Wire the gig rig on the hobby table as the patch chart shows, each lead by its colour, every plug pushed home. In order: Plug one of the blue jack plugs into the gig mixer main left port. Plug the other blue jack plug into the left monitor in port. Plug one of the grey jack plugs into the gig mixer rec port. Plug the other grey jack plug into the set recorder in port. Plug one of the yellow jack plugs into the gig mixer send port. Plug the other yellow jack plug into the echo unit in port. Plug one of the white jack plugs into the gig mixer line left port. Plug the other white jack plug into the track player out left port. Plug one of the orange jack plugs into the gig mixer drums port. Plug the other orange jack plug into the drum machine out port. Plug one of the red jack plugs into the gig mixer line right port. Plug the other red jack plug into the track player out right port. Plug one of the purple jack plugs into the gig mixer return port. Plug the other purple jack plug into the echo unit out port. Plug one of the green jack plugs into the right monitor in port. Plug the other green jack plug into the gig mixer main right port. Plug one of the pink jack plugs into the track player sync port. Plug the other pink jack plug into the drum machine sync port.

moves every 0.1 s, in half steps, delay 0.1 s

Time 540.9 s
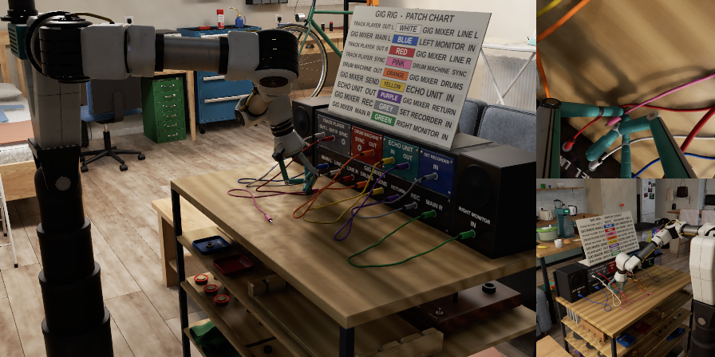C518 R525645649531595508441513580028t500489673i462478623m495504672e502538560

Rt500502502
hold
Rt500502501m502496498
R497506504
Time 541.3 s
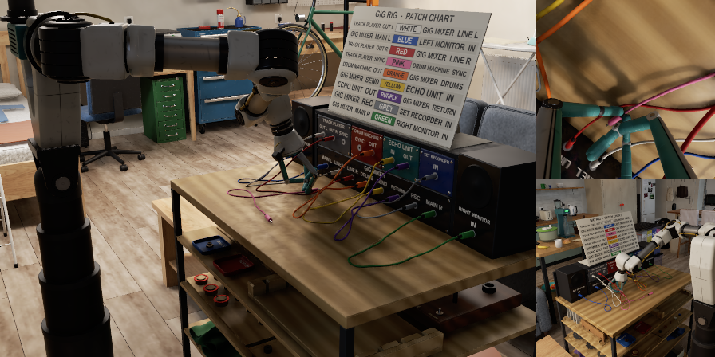C518 R525645649531595508441513580027t500489674i462478623m496505672e502538560

hold
R497504504
R497500504
R497494504e500492500
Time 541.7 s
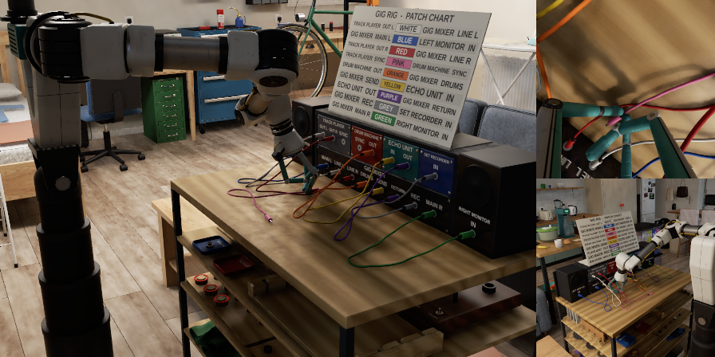C518 R525645649531595508441513580027t500489674i462478623m496504672e502538560

R498484501
R498476501
R498470501
R498474501
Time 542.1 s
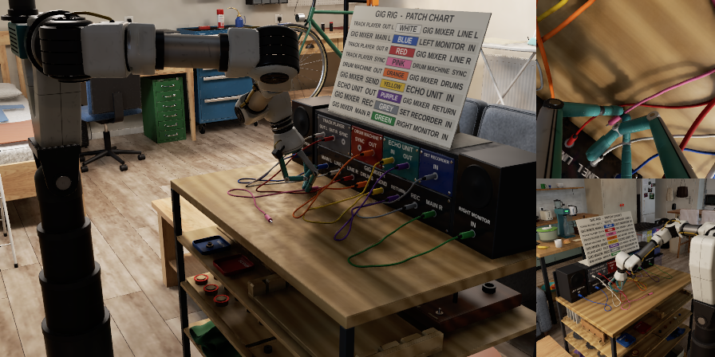C518 R525643649531595508441513580028t500489675i462478623m496504672e502535560

hold
hold
hold
Rt500502500
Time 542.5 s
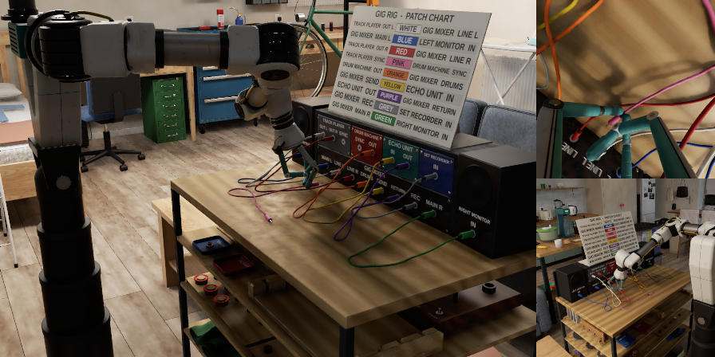C518 R525641649531595508441513580028t500489675i462478623m496504672e502535560

hold
hold
hold
hold
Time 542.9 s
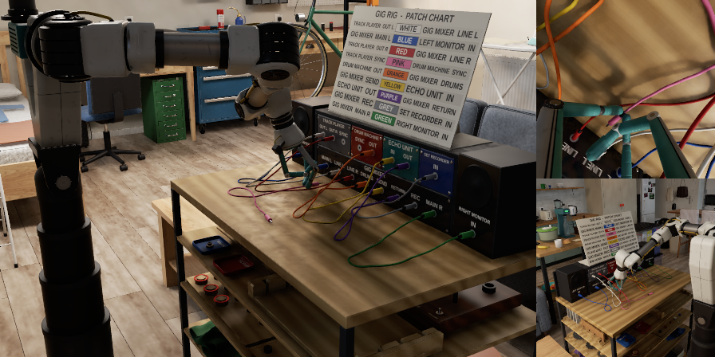C518 R525641649531595508441513580028t500489676i462478623m496504672e502535560

R500492496
R503486489
R511472477
R518454469502498499500
R522428469503496501500
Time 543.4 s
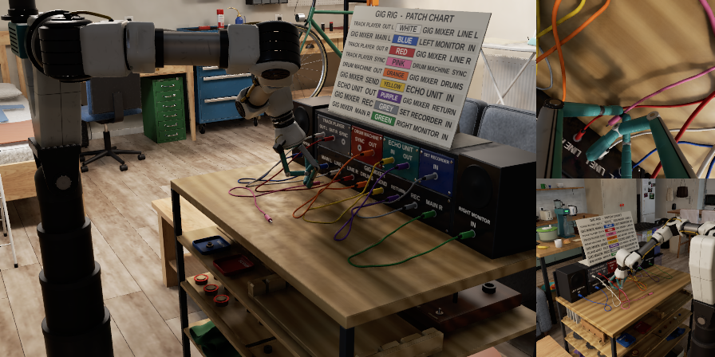C518 R526639647531595508441513580028t500489676i462478623m496504672e502532556

R523408479504494503500e503446453
R521394501502492504500e502440472
R517390525502490504500e496440497
R517404552502490504500
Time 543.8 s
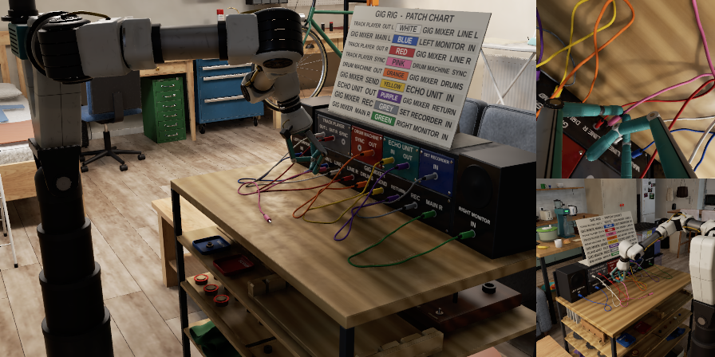C518 R530622645529595511437510577028t500488676i462478623m496504672e503523550

R518428567502490504500
R525458570502492504500
R529482561
R527496544
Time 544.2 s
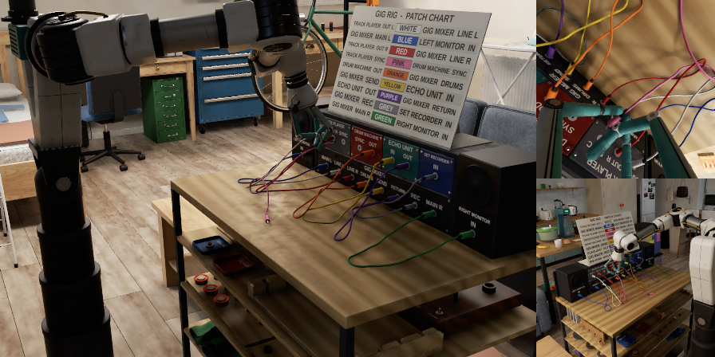C518 R534614654527595513434508575028t500488676i462478623m496504672e502520558

R523502527
R514502513502500499500
hold
hold
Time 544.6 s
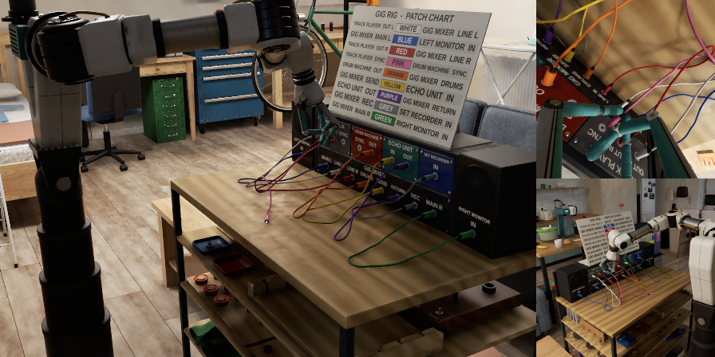C518 R538614659526596514433508574028t500488676i462478623m496504672e501522561

hold
R496498500
hold
hold
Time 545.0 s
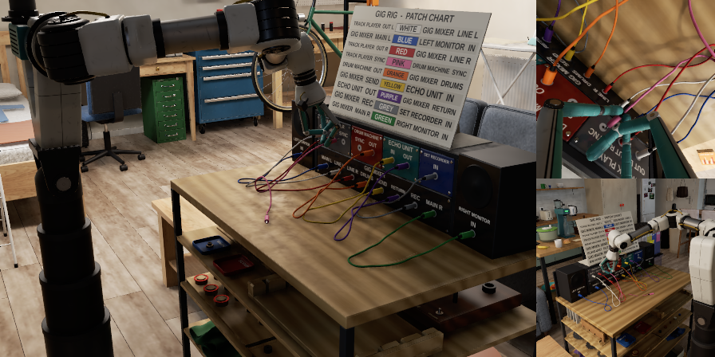C518 R537614659526595514433507574028t500488676i462478623m496504672e501522561

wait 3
R501500502500498500500
R505504502498496501500
R508508503496494502500
R511508503497494504500
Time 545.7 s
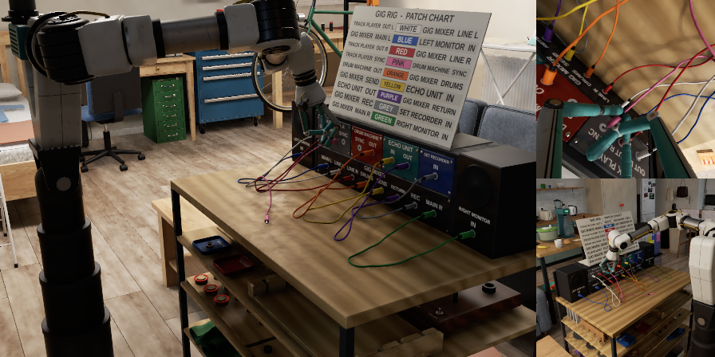C518 R538615659526596514433508573028t500488676i462478623m496504672e501522562

R509506504
R509502504
R507500505500498500500
R507498505
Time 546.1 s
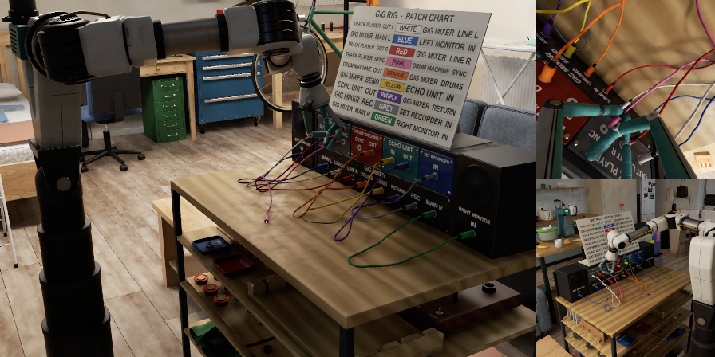C518 R540616660524596514431507572028t500488676i462478623m496504672e501523563

R503496505
R502492504
R500490504
R500490504
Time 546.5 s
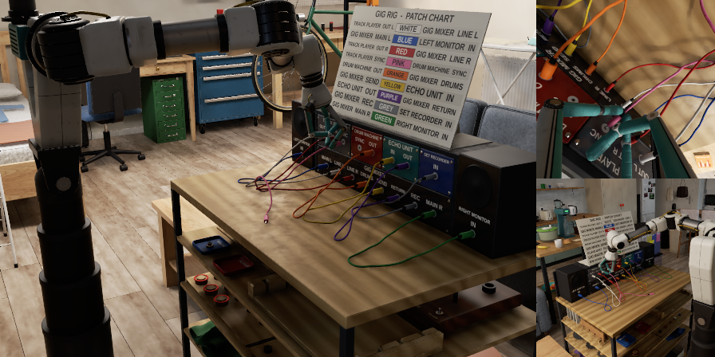C518 R541616660524596514430507571028t500488676i462478623m497504671e501523563

R500490504
R500492504
hold
hold
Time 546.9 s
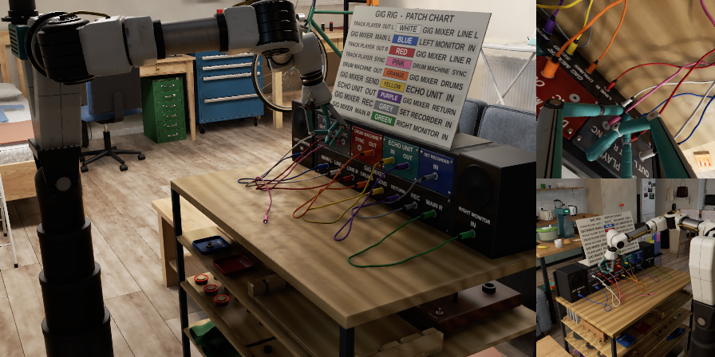C518 R541615661524596514430507571028t500488676i462478623m497504671e501523564

hold
hold
R500496500502496490500e501492493
R500496500505492479500
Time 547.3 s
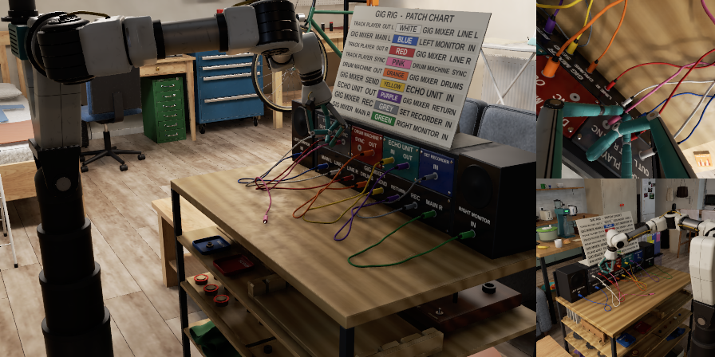C518 R541615661524596514430507571028t500488676i462478623m497504671e501523564

R500498500509488469500
R497500499510486463500
R498500501513484460500
R496500502514484457500
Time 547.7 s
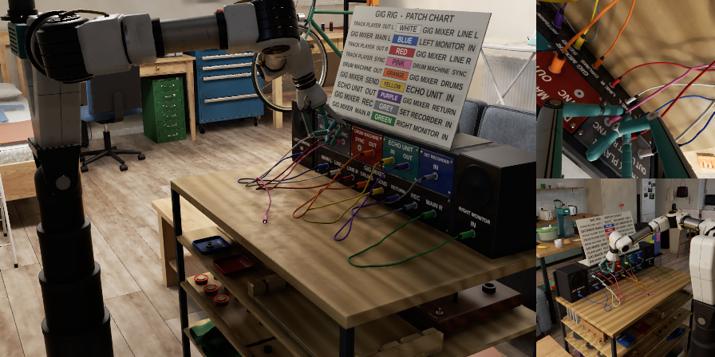C518 R542615661539590520428516568028t500489676i462478623m497505671e502523558

R496500502514486457500
R496500502516488456500t500502500
R496500502518492457500
R496500502520494456500e502550474
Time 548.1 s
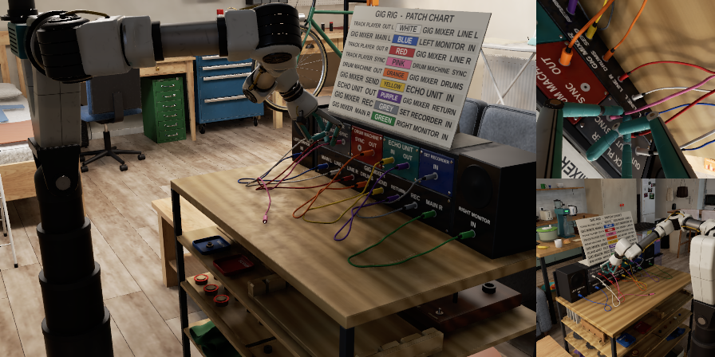C518 R543614661557577530428528564027t500489676i462478623m497505671e503528553

R499500503521496458500
R497500504523498457500
R498500505521500462500
R497500504519500466500
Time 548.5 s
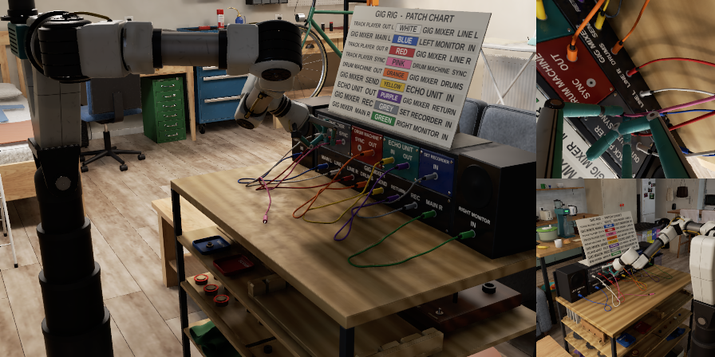C518 R544613662573555539436537567028t500489676i462478623m496505672e503537551

R499498503513500478500
hold
hold
R498498501
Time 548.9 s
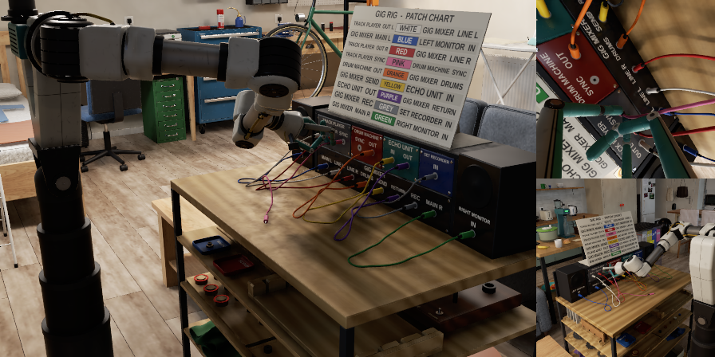C518 R545612662578546542439539569028t500489676i462478623m496505671e502542551

hold
hold
R496496502
R496494502t500502500
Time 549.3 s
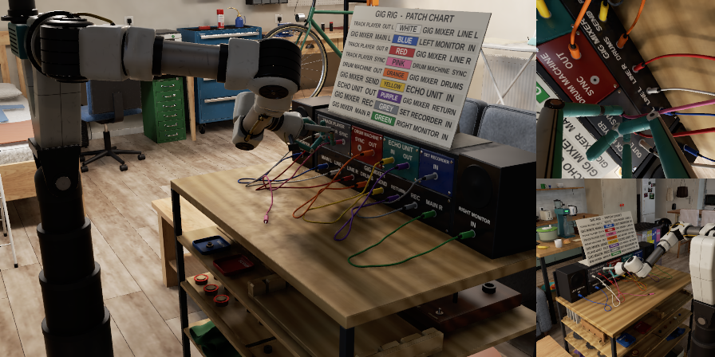C518 R545612662578546542440539569028t500489676i462478623m496505672e502542551

hold
hold
hold
hold
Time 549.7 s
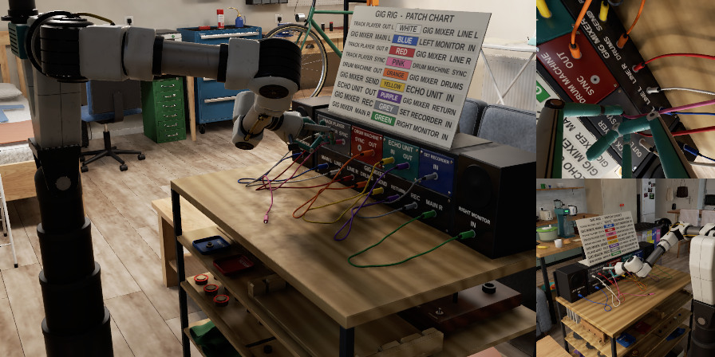C518 R544612662578546542440539569028t500489677i462478623m496505672e502542550

Rt500503503m503496502
hold
Rm503495501
R501498502t500503499m503494498
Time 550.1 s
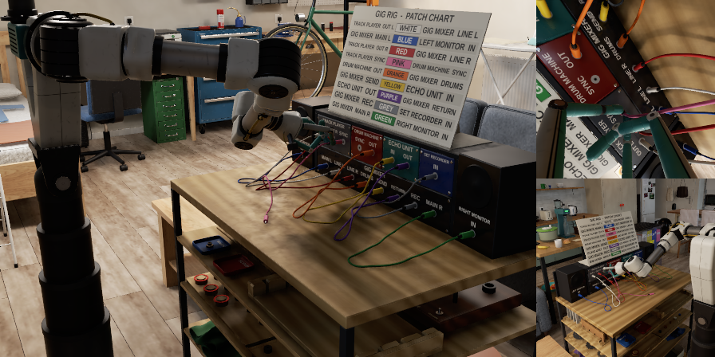C518 R544612662578546543440539569027t500489680i462478623m497505675e502542550

hold
hold
hold
hold
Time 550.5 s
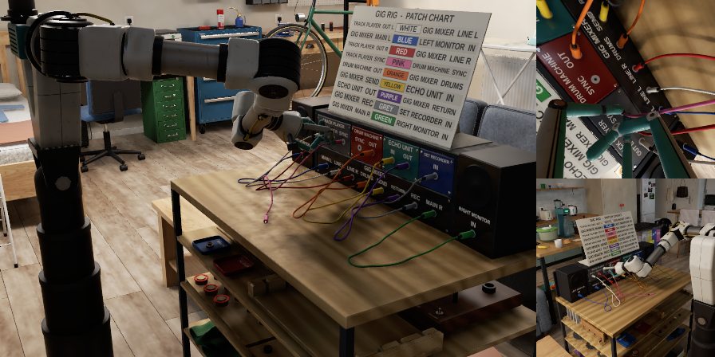C518 R544612662578546543440539569027t500489680i462478623m498505675e502542550

hold
R502498504
R505500504
R508500507
R513500507
R516498510
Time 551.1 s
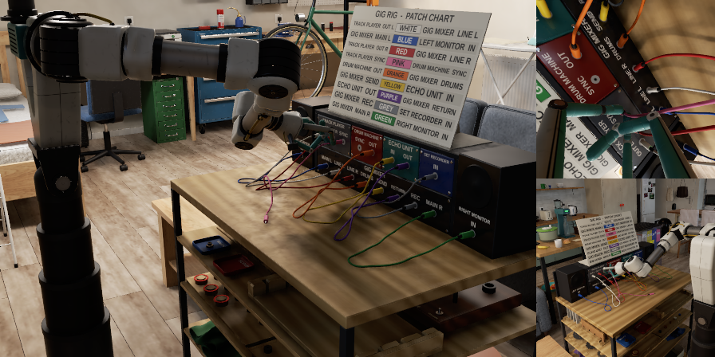C518 R545612662578546542440539569027t500490679i462478623m498505674e502542551

R517498511
R518498513
R521498514t500501501m501493499
R518498513
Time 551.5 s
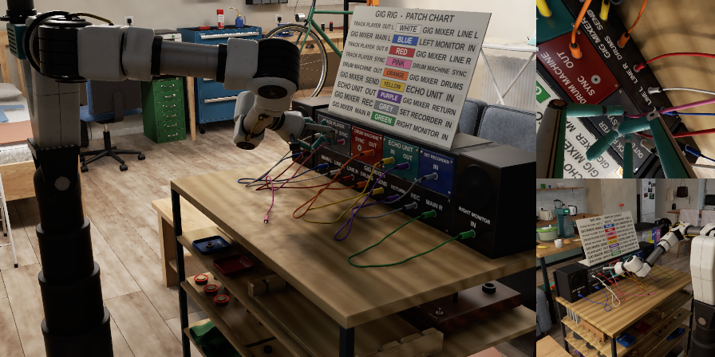C518 R546612663578546542440539570027t500491678i462478623m499506674e502542551

R517496511t500501501
hold
hold
R510498511e501492502
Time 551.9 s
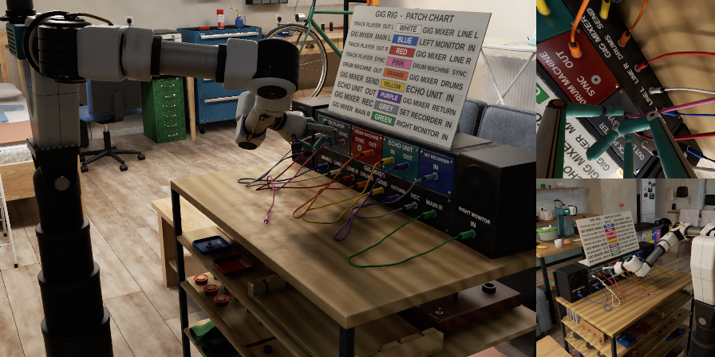C518 R547612663578546542440539570027t500491677i462478623m499507674e502542551

R506498508
R504496507496498505500
R500496504491498513500
R500496504486500525500
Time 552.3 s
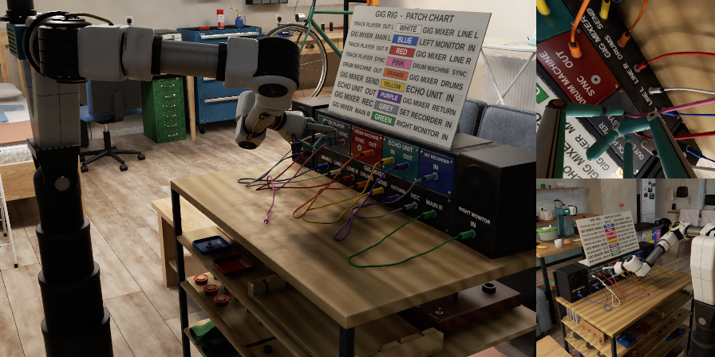C518 R546612663576549542438538568027t500490678i462478623m499506675e502540551

R501494506481500534500
R501494506478500540500
R501496506476498541500e500432513
R501496506477498543500
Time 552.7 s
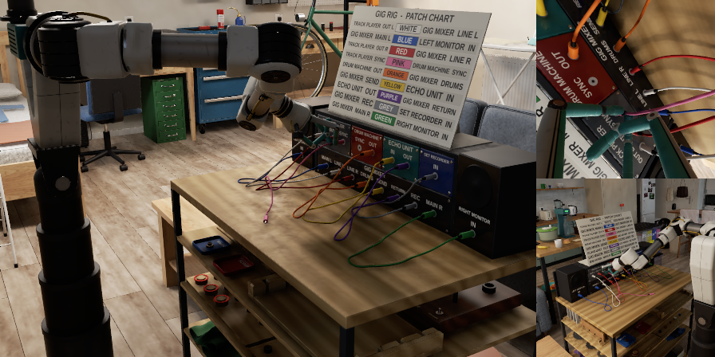C518 R545613662564568535431533564027t500490678i462478623m499506675e503532553

R501496506477498543500
R501496506478500540500
R500496504481500537500
R498498505487500527500t500501501
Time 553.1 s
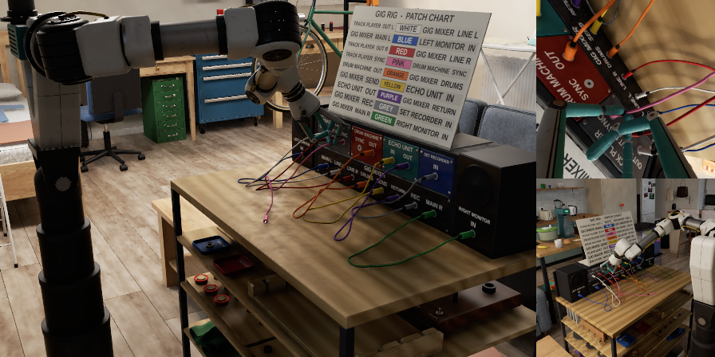C518 R545614662550582527425525562027t500490678i462478623m498506675e502523557

hold
hold
Rm502494497
hold
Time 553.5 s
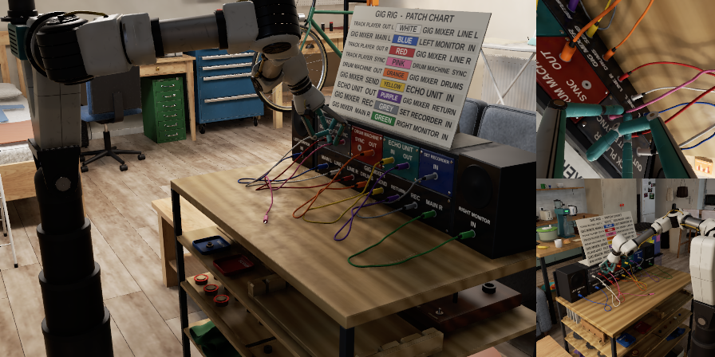C518 R544614662544586524424522561027t500489679i462478623m498505676e502521558

hold
Rt500508486i536521542m499496490
R497500504t500502486i541523543m493498489
R495498503499498503500t500494488i543525533m488501488
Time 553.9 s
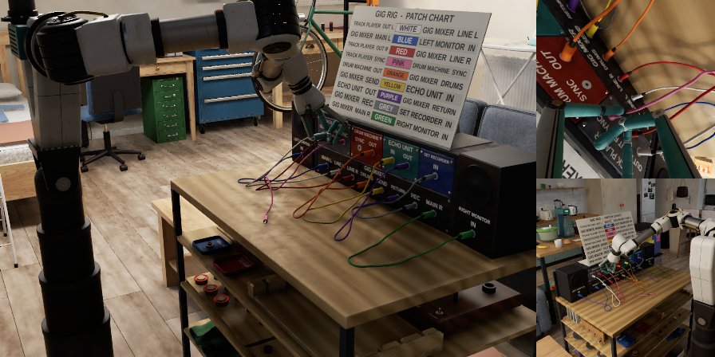C518 R545614662544586524424522561005t500490668i494496660m493506667e502521559

R492492502497498504500t500494492i528516511m488500492
R489490497496500505500t500497499i515509506m496501500
R489490497496500506500t500500503i506503502m500501505
R480482492496500506500i502501501m502501505e498480496
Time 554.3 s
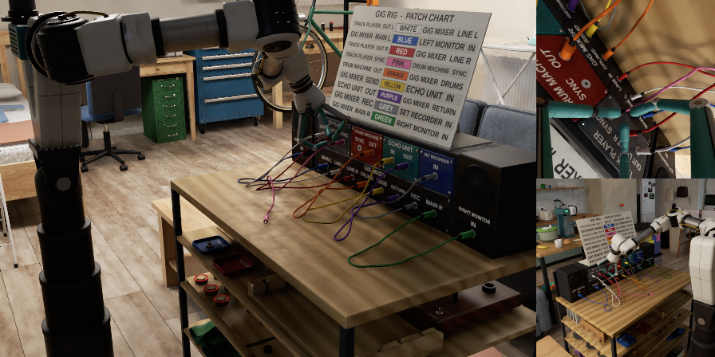C518 R544613662542588523423521560018t500485666i513508668m486507666e502520559

R470472486496500509500i501500500m502500502
R457462477496502509500i499499500
R449460470496506509500
R450470467497516508500
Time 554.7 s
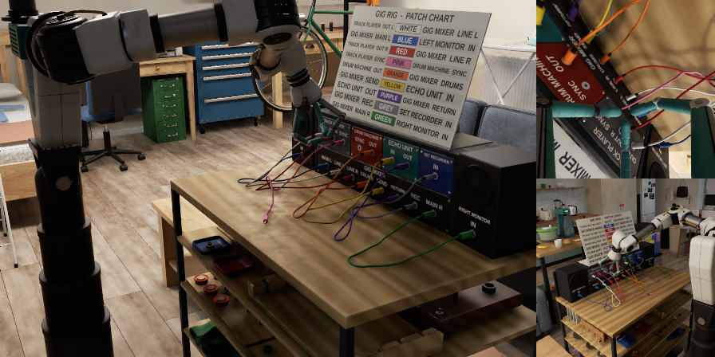C518 R538609659538590521423519560017t500485667i513507668m488507667e501515556

R452482464496526506500
R457496464498536505500
R459504465499542503500
R463510463501546502500e499496503
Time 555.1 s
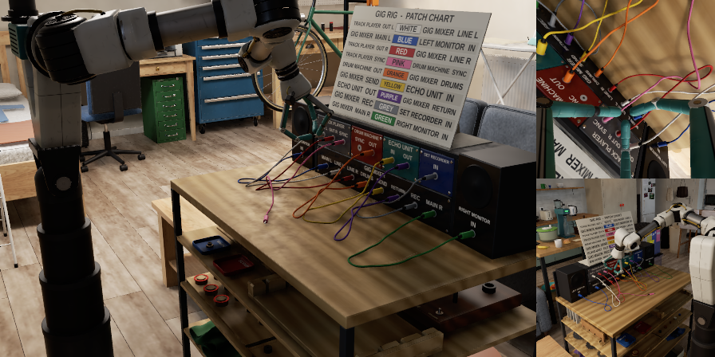C518 R530608651538591513436517575016t500485667i513507668m488507667e501513554

R463512463501546502500
R466512464501546502500
R463514463501546502500
R465512462501548502500
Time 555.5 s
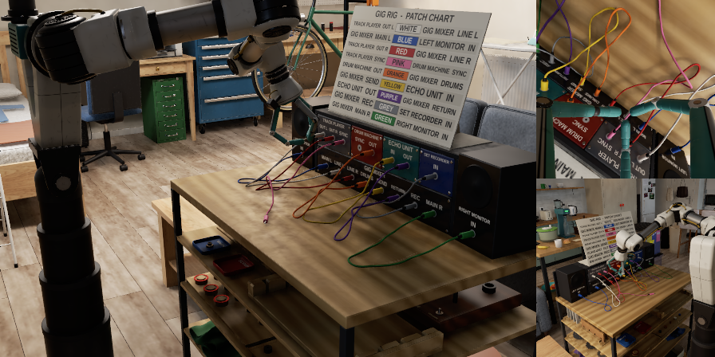C518 R526610645540592505454515588016t500485667i513507668m488507667e501513555

R465510462501548502500
R467504461501548502500
R467502461501548502500
R467498458501548502500
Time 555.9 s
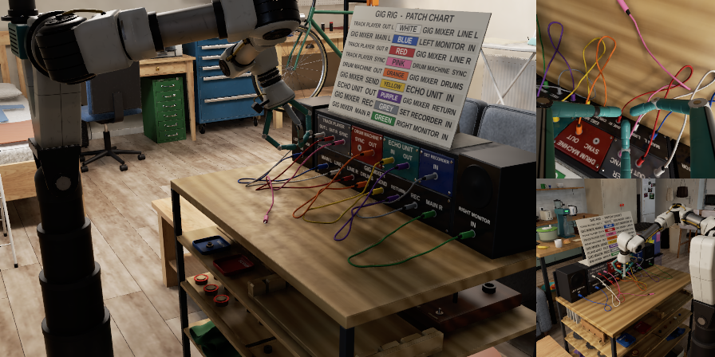C518 R520611637538592494483514598016t500485667i513507668m488507667e501514556

R469498457501548502500e500498496
R469498457499546503500e499494498
R469498457499546503500
R467498458501548502500
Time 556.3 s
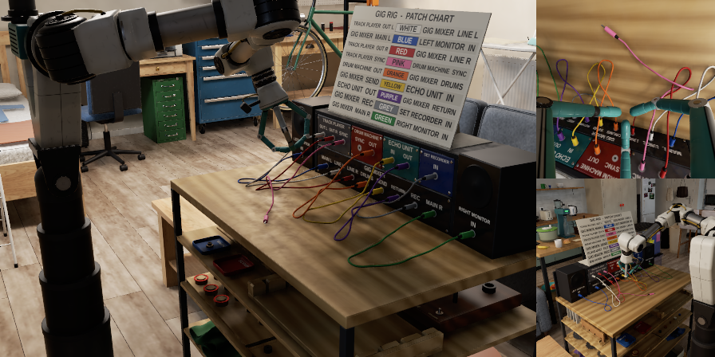C518 R515611630534593485509513599016t500485667i513507668m488507667e501514555

R469498457501548502500
R469498457501548502500
R469500457501548502500
R471506461501548502500
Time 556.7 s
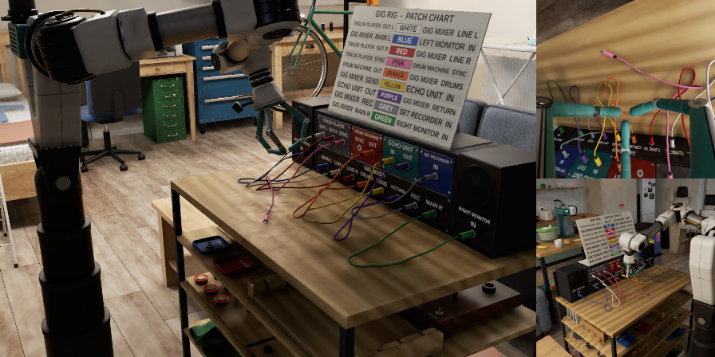C518 R511612623529593478532512594016t500485667i513507668m488507667e501514553

R473516464501548502500
R475526468501548502500
R477534472501548502500e503518496
R478536471501548502500
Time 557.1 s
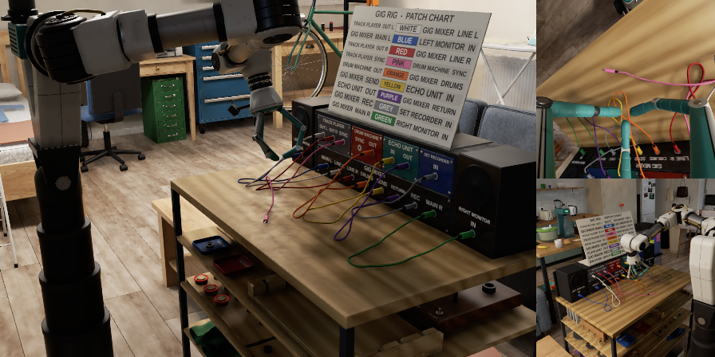C518 R506616616520594471558512580016t500485667i513507668m488507667e502517551

R479538472501546502500
R479538472501546502500
R479538472501548502500
R479538472501548502500
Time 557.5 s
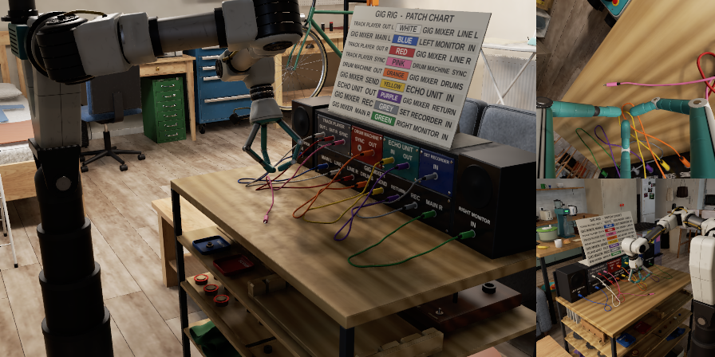C518 R503622612512594468575512565016t500485667i513507668m488507667e502520550

R479538472501548502500
R479538472501546502500
R479536472501544502500
R484528477503536501500
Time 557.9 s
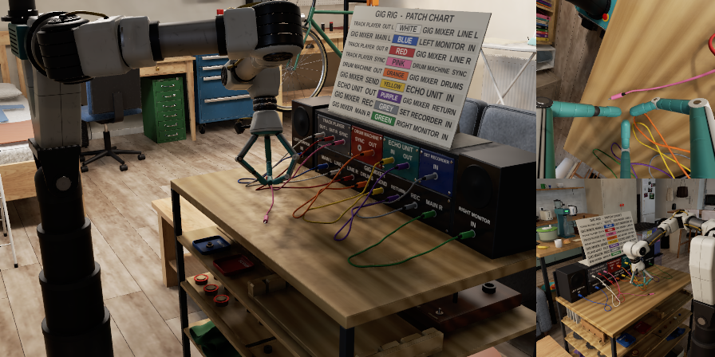C518 R499629607502594467590513541016t500485667i513507668m488507667e503525547

R487520484503526501500
R492510493e500502491
R494504496e500502496
Re500498500
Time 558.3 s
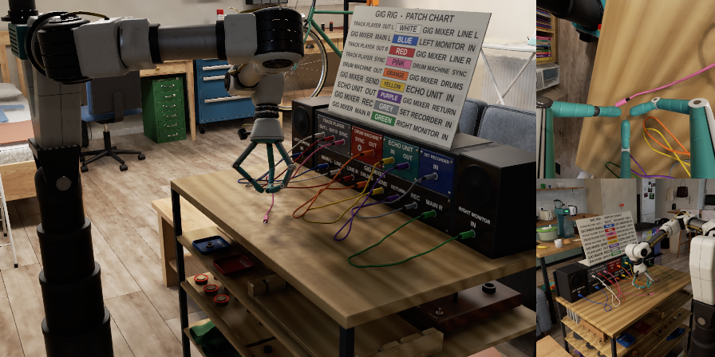C518 R498631605499595468594513533016t500485667i513507668m488507667e503526545

hold
hold
hold
hold
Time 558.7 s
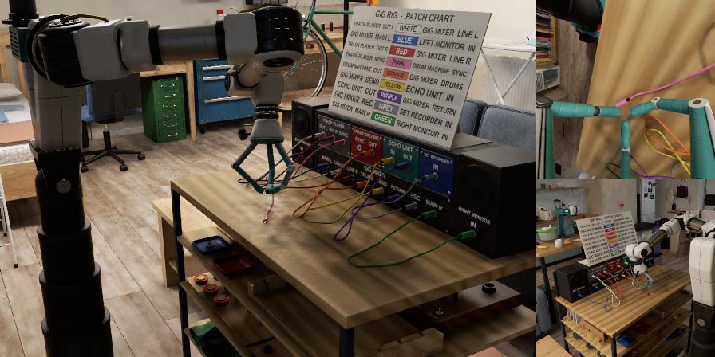C518 R498631605498595468594513533016t500485667i513507668m488507667e503526544

Ri494497503
Ri488493492
Ri488493492
R498498501500502500500i488493491
Ri489494490
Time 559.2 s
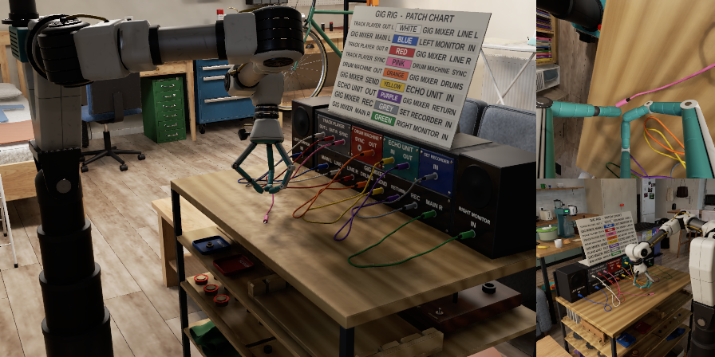C518 R498631605498595468594513533009t500485667i497498660m488507667e503526544

Ri489494490
Ri490494489
Ri491495489
Ri491495489
